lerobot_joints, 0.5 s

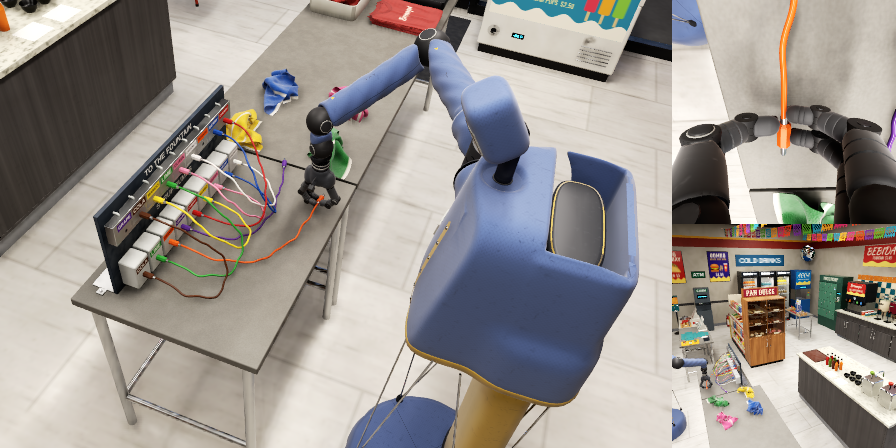R joints 95 66 -121 115 -67 -11 145, 591 -475 26, -1 -5 -100, 99 -15 0, 8, tips 0 -16 157, 15 11 159, -15 17 160. Torso joints 762. Base. Camera 150 1082 1547, 16 -69 -71, -95 -30 8
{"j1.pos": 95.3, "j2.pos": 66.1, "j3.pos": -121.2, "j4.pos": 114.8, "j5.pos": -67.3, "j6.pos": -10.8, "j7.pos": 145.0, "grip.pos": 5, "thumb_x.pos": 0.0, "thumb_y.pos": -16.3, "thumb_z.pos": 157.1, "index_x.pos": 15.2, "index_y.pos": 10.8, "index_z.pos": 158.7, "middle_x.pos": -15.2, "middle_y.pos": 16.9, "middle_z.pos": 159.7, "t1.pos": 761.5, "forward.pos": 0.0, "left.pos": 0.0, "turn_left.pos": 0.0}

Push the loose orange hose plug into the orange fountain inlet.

{"j1.pos": 102.4, "j2.pos": 66.1, "j3.pos": -117.5, "j4.pos": 126.3, "j5.pos": -74.5, "j6.pos": -5.8, "j7.pos": 136.4, "grip.pos": 0, "thumb_x.pos": 0.0, "thumb_y.pos": 6.0, "thumb_z.pos": 142.8, "index_x.pos": 15.2, "index_y.pos": -8.6, "index_z.pos": 147.9, "middle_x.pos": -15.2, "middle_y.pos": -4.5, "middle_z.pos": 147.8, "t1.pos": 763.1, "forward.pos": 0.0, "left.pos": 0.0, "turn_left.pos": 0.0}
